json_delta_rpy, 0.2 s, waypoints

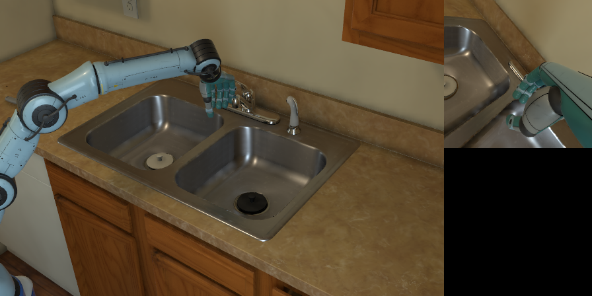R 961 318 1046, 0 0 -100, 35 94 0, 35, tips 18 30 148, 25 82 149, 5 82 149, -15 83 145, -33 86 130. Camera 821 -1156 1907, 9 82 -56, 99 -14 -4

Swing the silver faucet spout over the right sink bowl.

{"arm": {"position": {"x": 18.2, "y": -14.9, "z": -2.2}, "rotation": {"roll": 0.0, "pitch": 0.0, "yaw": 5.8}, "thumb": {"thumb_x": 0.2, "thumb_y": -0.3, "thumb_z": 0.7}, "little": {"little_x": -2.0, "little_y": -1.0, "little_z": 0.0}}}
